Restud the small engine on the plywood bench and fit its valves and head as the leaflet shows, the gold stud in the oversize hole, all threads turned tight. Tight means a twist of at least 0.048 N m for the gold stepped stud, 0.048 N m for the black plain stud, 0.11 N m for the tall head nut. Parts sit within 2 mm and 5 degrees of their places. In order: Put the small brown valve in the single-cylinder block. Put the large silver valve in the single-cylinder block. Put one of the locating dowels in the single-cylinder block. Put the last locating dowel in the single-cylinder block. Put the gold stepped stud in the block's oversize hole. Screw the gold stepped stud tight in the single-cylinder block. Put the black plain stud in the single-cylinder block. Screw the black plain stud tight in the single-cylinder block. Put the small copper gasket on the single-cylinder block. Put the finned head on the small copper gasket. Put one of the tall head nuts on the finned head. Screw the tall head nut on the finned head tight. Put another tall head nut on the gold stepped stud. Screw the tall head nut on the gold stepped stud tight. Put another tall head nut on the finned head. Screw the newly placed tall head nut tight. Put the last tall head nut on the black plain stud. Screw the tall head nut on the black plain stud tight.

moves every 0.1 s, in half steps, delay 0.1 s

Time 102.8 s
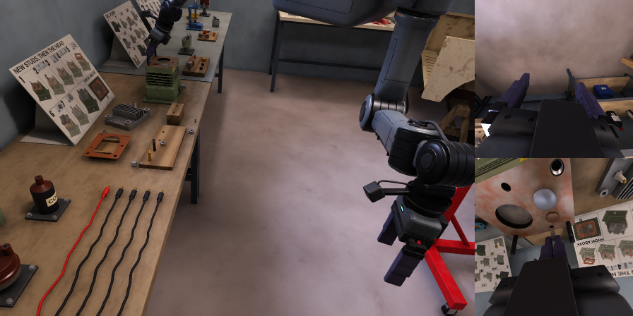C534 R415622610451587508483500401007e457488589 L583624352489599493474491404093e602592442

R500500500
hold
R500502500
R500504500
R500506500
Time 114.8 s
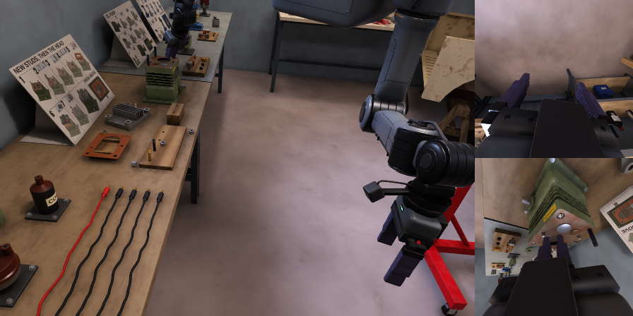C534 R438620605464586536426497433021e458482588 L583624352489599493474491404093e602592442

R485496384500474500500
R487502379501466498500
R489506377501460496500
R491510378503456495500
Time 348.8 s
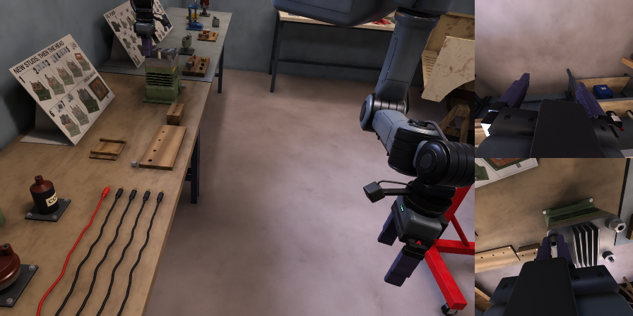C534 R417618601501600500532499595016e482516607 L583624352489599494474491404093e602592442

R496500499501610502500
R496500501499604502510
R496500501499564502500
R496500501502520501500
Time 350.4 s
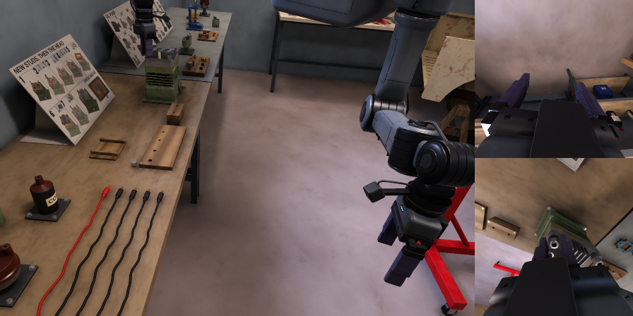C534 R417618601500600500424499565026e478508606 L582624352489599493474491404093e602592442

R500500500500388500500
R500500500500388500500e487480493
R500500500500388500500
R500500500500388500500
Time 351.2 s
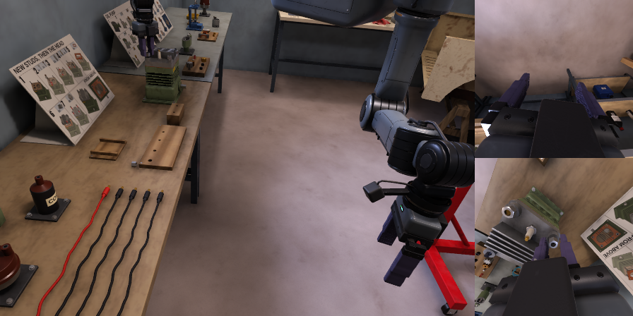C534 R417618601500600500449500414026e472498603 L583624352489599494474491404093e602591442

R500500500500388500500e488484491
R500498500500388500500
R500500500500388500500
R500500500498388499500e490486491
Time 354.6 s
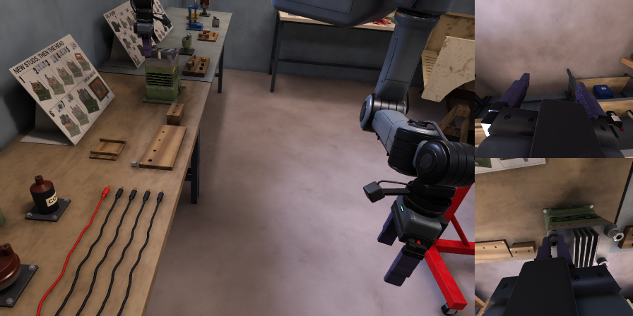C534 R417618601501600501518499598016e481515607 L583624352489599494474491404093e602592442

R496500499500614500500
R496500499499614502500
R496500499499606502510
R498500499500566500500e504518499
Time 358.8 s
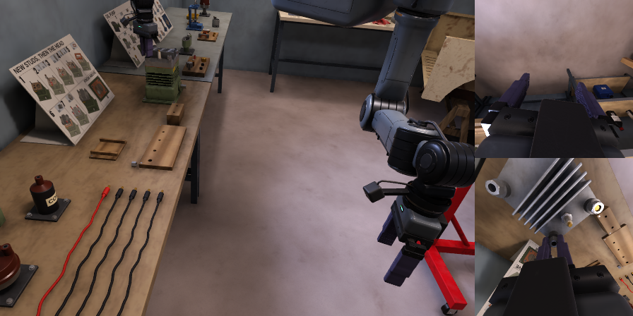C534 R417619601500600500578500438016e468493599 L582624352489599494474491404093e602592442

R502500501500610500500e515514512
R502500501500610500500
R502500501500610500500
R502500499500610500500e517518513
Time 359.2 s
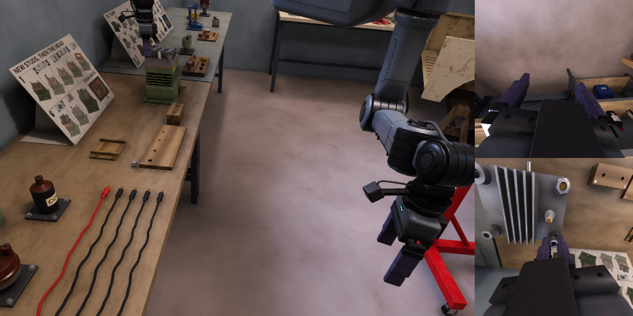C534 R416619602500600500505500400016e470496601 L582624352489599494474491404093e602592442

R502500499500610500500
R502500499500612500500
R501500496500612500500e514518510
R501500496500612500500
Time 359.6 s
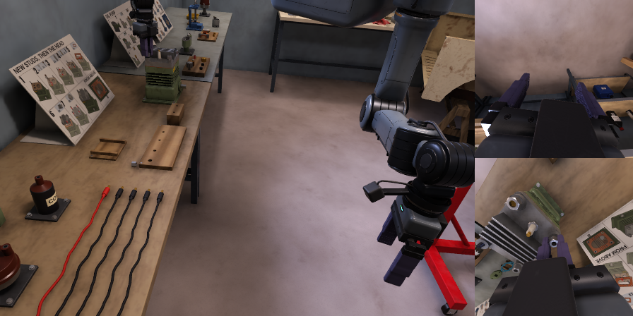C534 R417619602500600500428500431016e474500604 L582624352489599493474491404093e602592442

R501500496500610500500
R499500496499610502500e518524511
R499500496499610502500
R499500496500610500500
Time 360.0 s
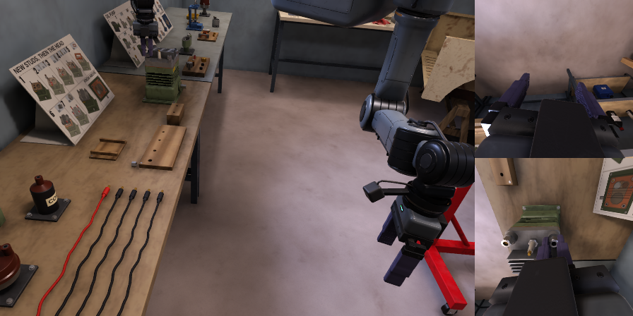C534 R417619602500600501400500510016e477505605 L583624352489599494474491404093e602592442

R497500495498610501500e513524507
R497500495499612502500
R497500495499612502500e515530506
R497500497499610502500
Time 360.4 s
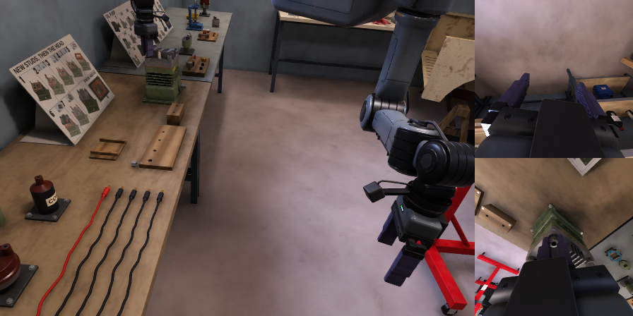C534 R417619602500600501443499582016e479510607 L583624352489599494474491404093e602592442

R495500497499610502500
R495500497499610502500e510532503
R494500498499610502500
R496500499499612502500
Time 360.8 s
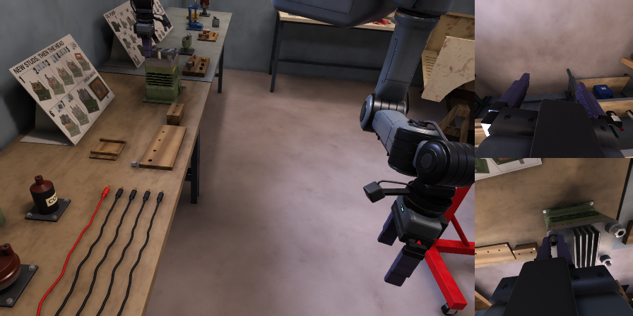C534 R417619601501600500524499597016e482516607 L583624352489599493474491404093e602592442

R496500499499612502500e515534500
R496500501501604502510
R496500501500564500500
hold
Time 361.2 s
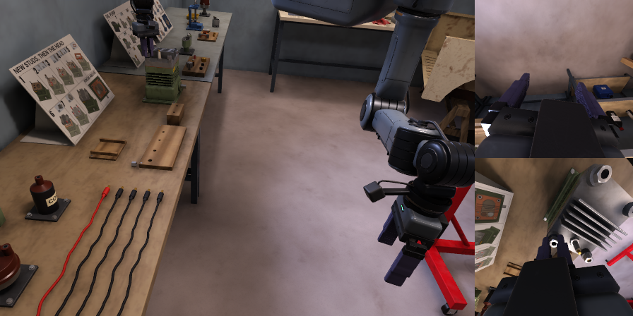C534 R417619601501600500586499551016e483522607 L583624352489599494474491404093e602591442

R498500501501502502500
hold
hold
R500498500500492500500
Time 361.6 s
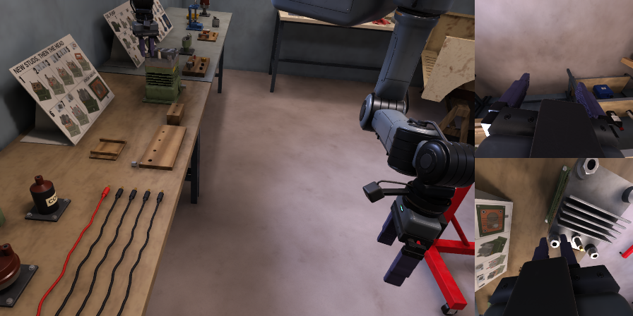C534 R417619601500600500588500548026e484522607 L583624352489599494474491404093e602591442

R498498499500452500500
R498500499500408500500e489476501
R500500500500390500500
R500500500500388500500e492474500
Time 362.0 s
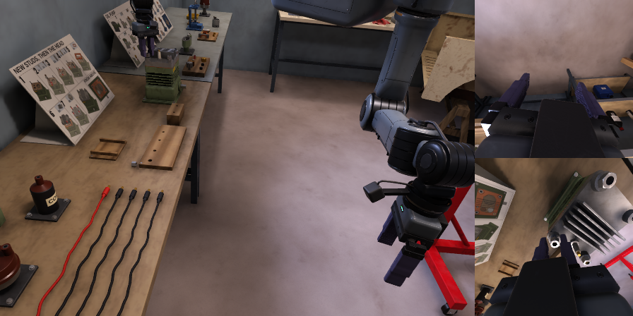C534 R417619601500600500556500583026e482517607 L582624352489599493474491404093e602592442

R500500500500388500500
R500500500500388500500
R500500500500388500500e488472497
R500500500500388500500
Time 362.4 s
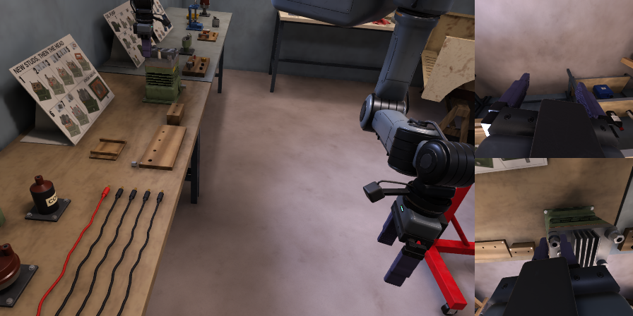C534 R417619601500600501473499596026e480511607 L582624352489599494474491404093e602592442

R500500500500386500500e491478495
R500500500500388500500
R500500500500388500500
R500500500500388500500e486476492
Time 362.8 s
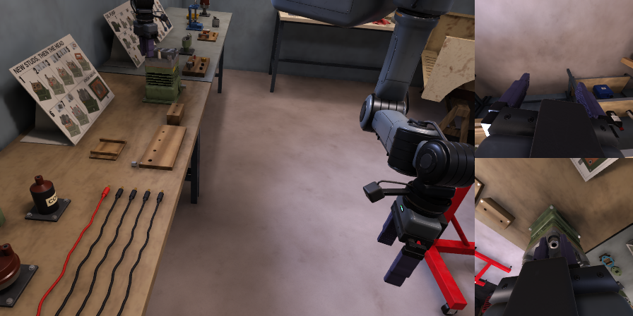C534 R417619601500600500409500541026e477505605 L583624352489599494474491404093e602592442

R500498500500388500500
R500500500500388500500e487480493
R500500500500388500500
R500500500499388502500
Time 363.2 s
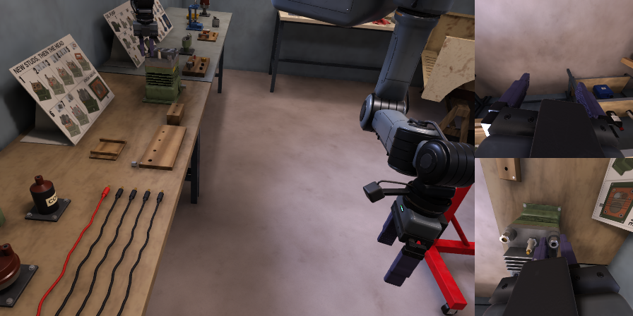C534 R417619601500600500410500456026e474500604 L583624352489599494474491404093e602592442

R500500500499388502500e491484494
R500500500500388500500
R500500500500388500500
R500500500500388500500e488486491
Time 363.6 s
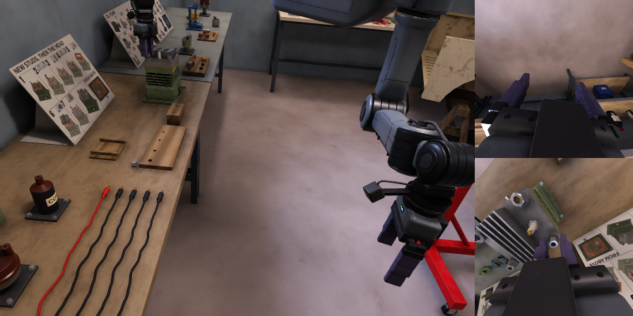C534 R417619601500600499476499403026e471496601 L583624352489599494474491404093e602592442

R500500500500386500500
R500500500500388500500
R500500500500388500500
R500500500500396500474e493490494
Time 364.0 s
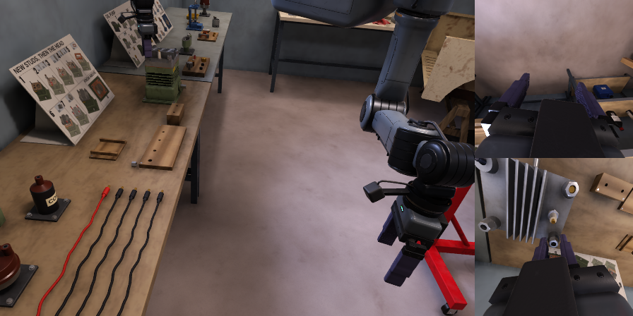C534 R417619601500600500559499419026e467493599 L583624352489599493474491404093e602592442

R500500500500436500500
hold
R500500500500498500500
hold
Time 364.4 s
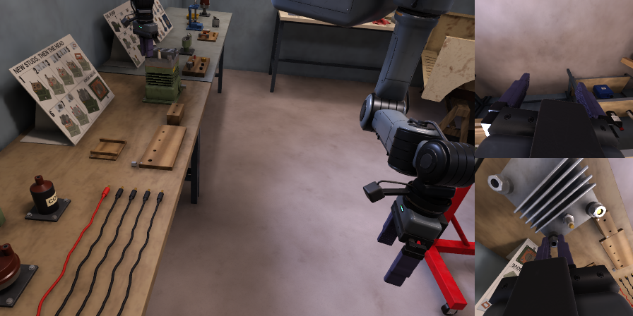C534 R417619601501600500585499448016e467493599 L583624352489599494474491404093e602591442

hold
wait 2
R500500500500548500500
R500500500500598500500
R500500500500614500500
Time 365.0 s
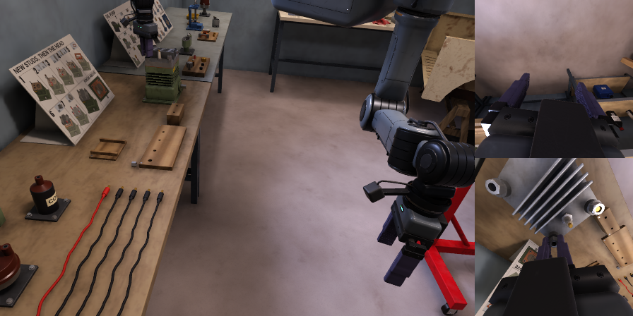C534 R417619601500600500569500428016e468493599 L582624352489599494474491404093e602591442

R500500500500616500500e515516512
R500500500500614500500
R501500498500614500500
R501500498500614500500e517518513
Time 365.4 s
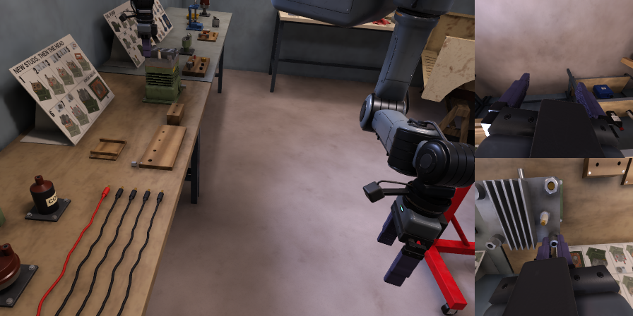C534 R417619602500600500487500401016e471497602 L583624352489599494474491404093e602592442

R501500498500614500500
R501500498500616500500
R501500496500616500500e516520510
R501500496500614500500
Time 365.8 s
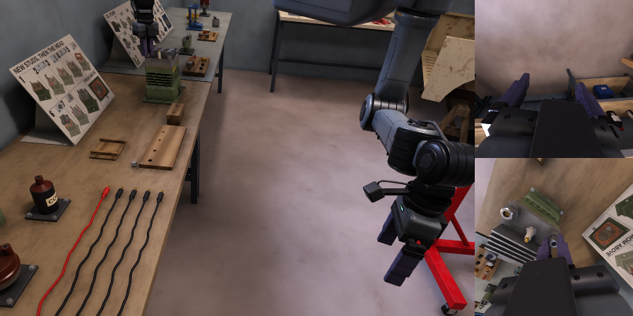C534 R417619602500600500415500448016e474501604 L582624352489599494474491404093e602591442

R499500496500614500500
R499500496500614500500e513524507
R499500496500614500500
R499500496500614500500e515530506
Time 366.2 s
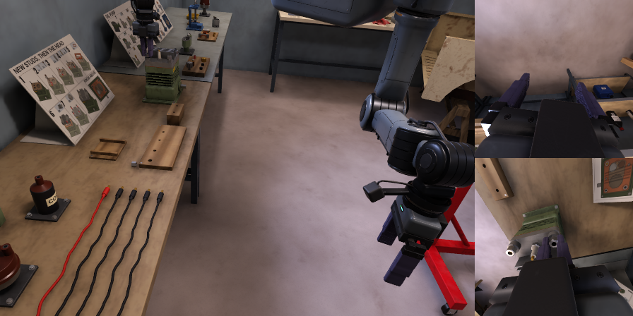C534 R417619602500600501406500533016e477506606 L583624352489599494474491404093e602592442

R497500497500614500500
R497500497499614502500
R497500497499614502500
R497500497500614500500e510534503
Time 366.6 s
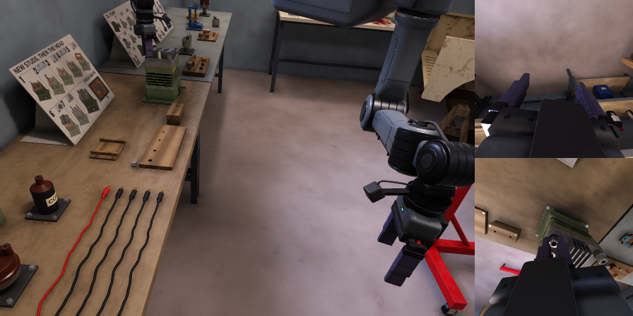C534 R417619602500600501466500594016e480512607 L583624352489599493474491404093e602592442

R497500497499614502500
R496498499499616502500
R496498499500616500500e511532499
R496498499500614500500
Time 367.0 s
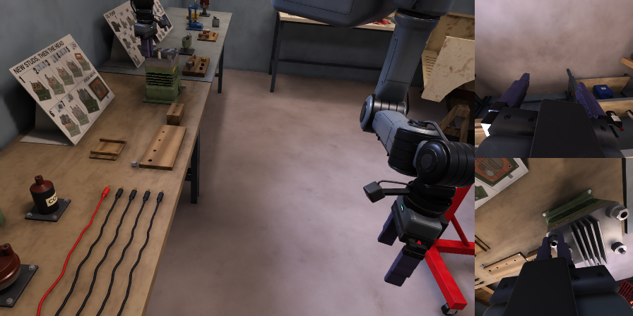C534 R417619601501600500552499585016e483519607 L583624352489599493474491404093e602592442

R496500499500606500510
R498498499500566500500
hold
hold
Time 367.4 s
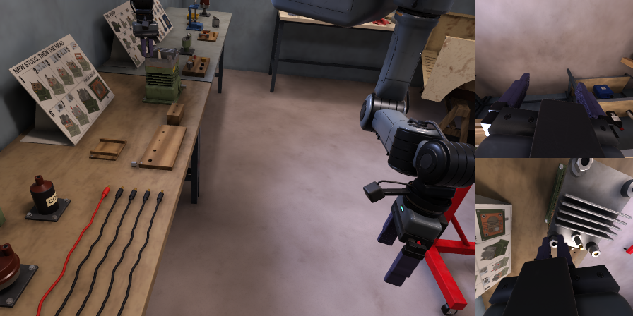C534 R417619601501600500592499539022e484523607 L583624352489599494474491404093e602591442

R499500502502492501500
R499502502502452501500
R500500500500408500500e491478502
R500498500498390499500
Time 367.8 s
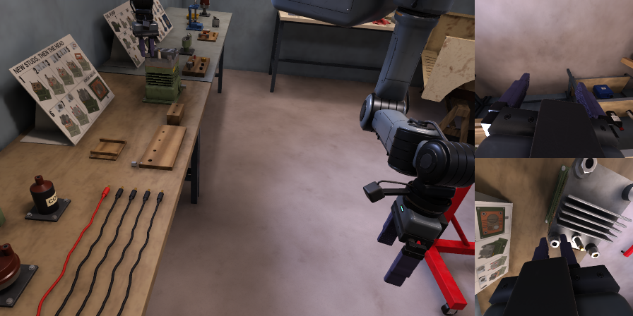C534 R417619601501600501579499561026e483520607 L583624352489599493474491404093e602592442

R500500500500388500500e492474500
R500500500500388500500
R500500500500388500500
R499500502500388500500e490472497
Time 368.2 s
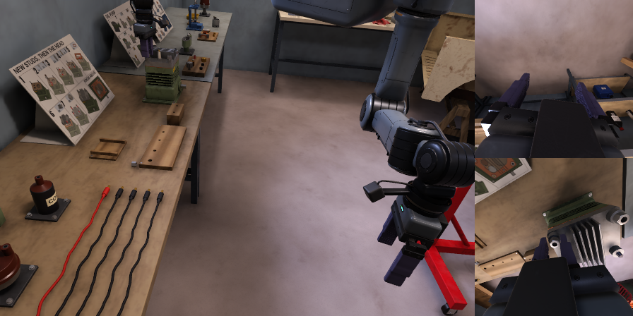C534 R417619601500600501504499600026e480513607 L583624352489599494474491404093e602591442

R500500500500388500500
R499500498500388500500e488478497
R500500500500388500500
R500500500500388500500
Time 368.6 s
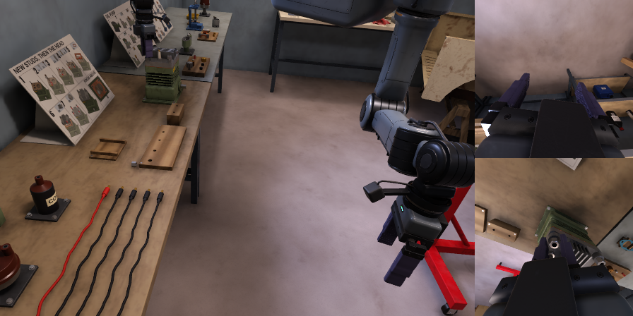C534 R417619601500600501426500568026e478508606 L582624352489599493474491404093e602592442

R500500500500388500500e489478495
R498500499500388500500
R500500500500388500500
R502500501500386500500
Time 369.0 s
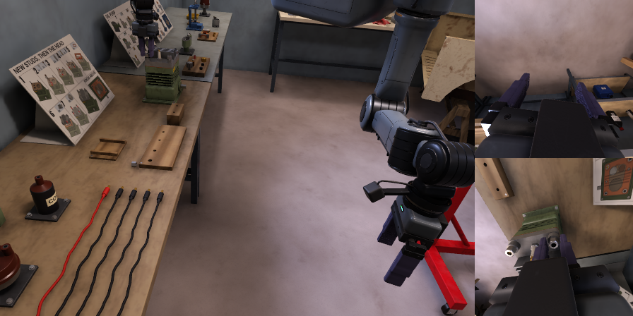C534 R417619601500600500401500487026e474502604 L583624352489599494474491404093e602592442

R500498500500388500500e489484493
R500498500500388500500
R500500500500388500500
R500500500500388500500e486486490
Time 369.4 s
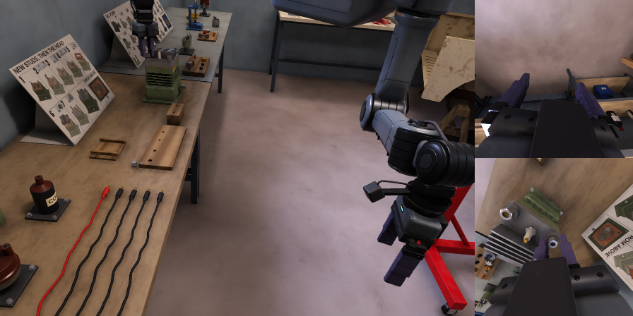C534 R417619601500600500446500416026e472498602 L583624352489599494474491404093e602592442

R500500500500388500500
R500500500500388500500
R500500500500388500500e490484491
R500500500498388499500
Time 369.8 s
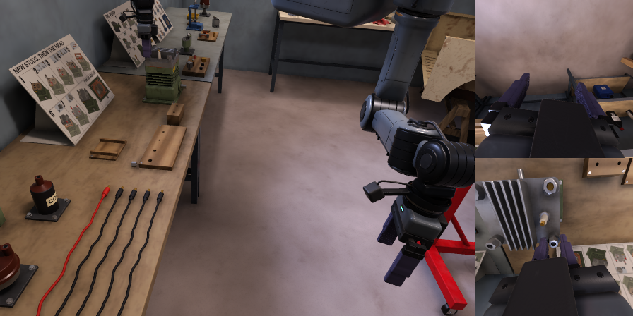C534 R417619601500600500530500405026e469494600 L583624352489599494474491404093e602592442

R500500500498396499474
R499500502500436500500
R500500500500478500500
hold
